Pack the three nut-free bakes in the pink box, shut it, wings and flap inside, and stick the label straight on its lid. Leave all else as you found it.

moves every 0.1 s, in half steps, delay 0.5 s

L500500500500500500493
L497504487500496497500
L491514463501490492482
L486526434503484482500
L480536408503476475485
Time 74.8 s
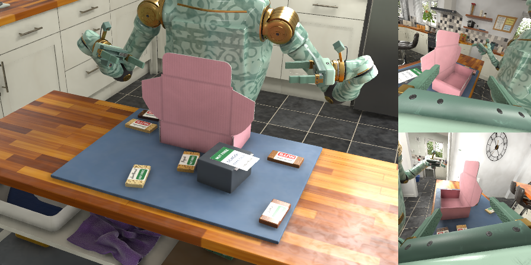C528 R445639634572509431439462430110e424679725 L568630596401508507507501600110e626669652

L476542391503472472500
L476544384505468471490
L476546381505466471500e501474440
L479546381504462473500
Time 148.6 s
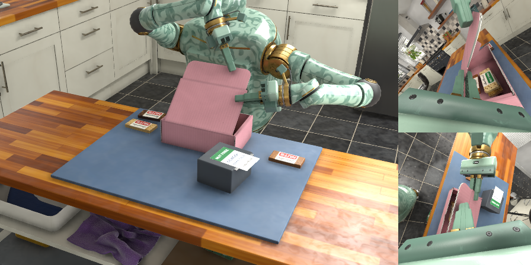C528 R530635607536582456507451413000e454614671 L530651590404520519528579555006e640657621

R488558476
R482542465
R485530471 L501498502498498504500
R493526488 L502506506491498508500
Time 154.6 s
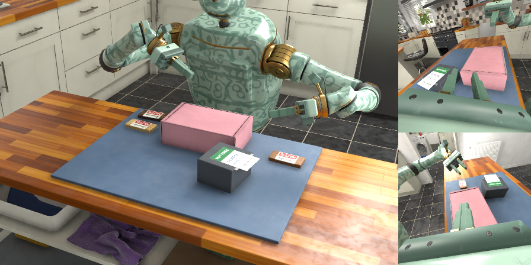C528 R496639608574545450449489415000e421654685 L552653569403522502510537593032e644663628

L495506458551480490500
L499504460551480490500
L500502462550480488500
L500500462548480490500
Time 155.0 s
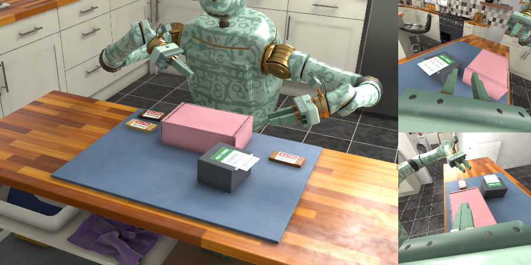C528 R496639608574545450449488415000e421654685 L551654561405531498498501600032e642656623

L500498462548478490500
L503498462549478491500
R501498502499498498500 L504494463549476491500e466470471
L504494463548476490500
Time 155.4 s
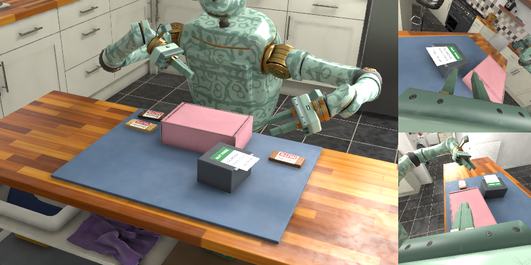C528 R496639608574545450449488415000e421654685 L550655553408539498483465592032e638647617

R500500500500500500500 L505494465547476491500
L505492465545476492500
R500498503 L505494468545478492500
L503494472538482493500
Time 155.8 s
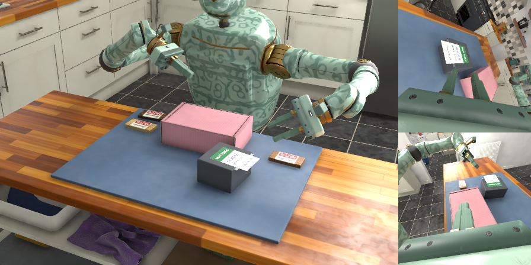C528 R496639608574545450449488415000e421654685 L551655544411546499466437570032e631637611

L502496480526486494500
L502496490515492496500
L502496496
hold
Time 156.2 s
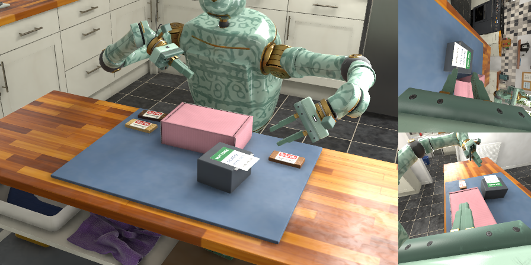C528 R496640608574545450449488415000e421654685 L552654537415552501452421538032e623631606

L501498502500500500500
hold
L497508503499498506500
L491522502500498513500
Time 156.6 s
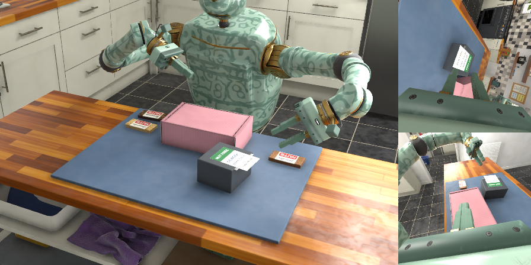C528 R496639608574545450449488415000e421654685 L552653533416555503447418519032e616628602

L483542501502500524500
L474558503502500534500
L471562503502498534500
L467552504501496530500
L461536503501496520500
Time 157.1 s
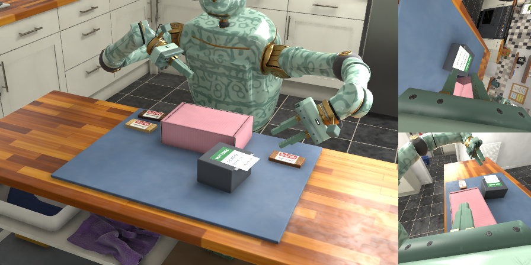C528 R495639608574545450449488415000e421654685 L552653533416554503448417519032e616628602

L456522502
L460506501500500503480
L478492502
L494488502500500500482
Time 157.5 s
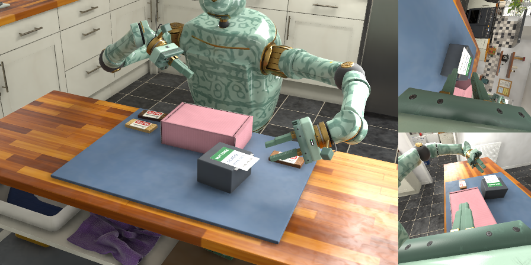C528 R496639608574545450449488415000e421654685 L546665533407535504466408517032e618637601

hold
hold
L501502502
hold
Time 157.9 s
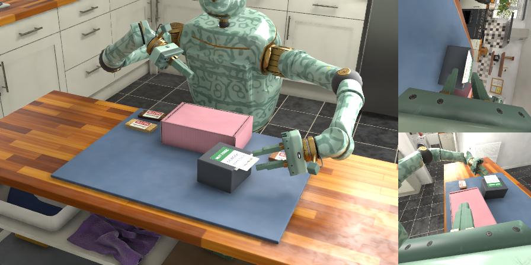C528 R495639608574545450449488415000e421654685 L538670533404526503474405516018e615640599

hold
L503484500
L506464501
L508442501
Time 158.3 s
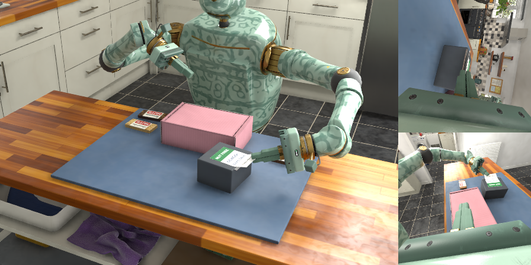C528 R495639608574545450449488415000e421654685 L537668534403526503475405516000e615640599

L513432503
L526432520497498500500
L543440540497494500500
L559458560496490501500
L561476569496488501500
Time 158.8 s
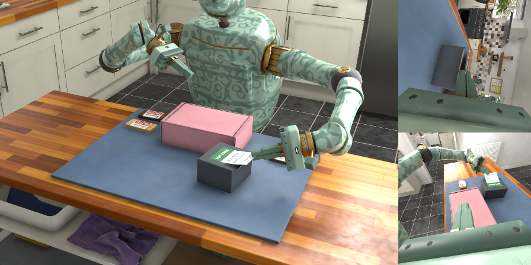C528 R495639608574545450449488415000e421654685 L537665534404526503474405516000e615639599

L548490556496492501500
L531494539497494500500
L516498520
L508498509
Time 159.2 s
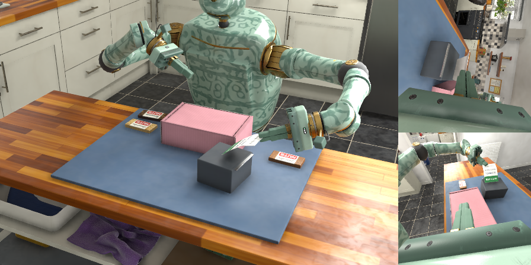C528 R495639608574545450449489415000e421654685 L543652537404527500474405517000e623635605

hold
hold
hold
B498496506
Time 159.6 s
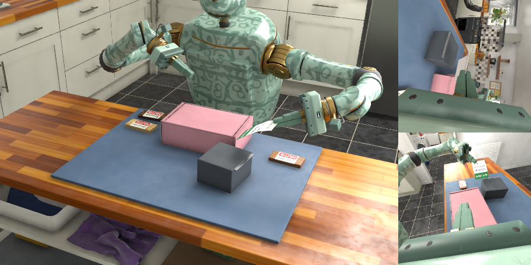C528 R496639608574545450449488415000e421654685 L553649548404526492473405518000e638647617

B495489517
B492481530
B489473542
B486466553
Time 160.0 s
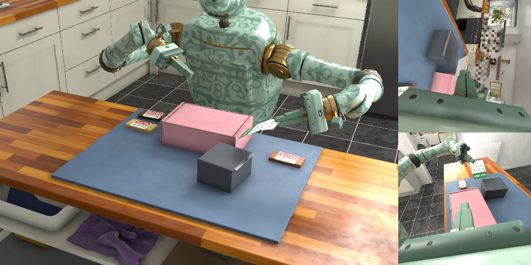C528 R495639608574545450449488415000e421654685 L554648549404526492473405518000e639648618

B484460562
B482455569
B481451574
B480449578
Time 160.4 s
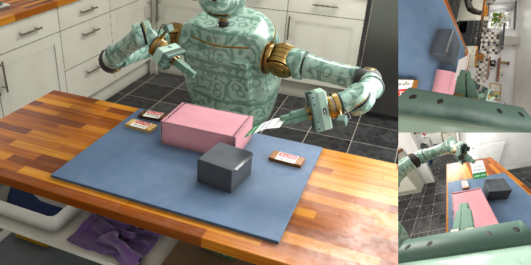C528 R499639609576545453453488412000e421654683 L560649553404526488472405516000e641648626

B480448580
B480449579
B481451576
B482454571
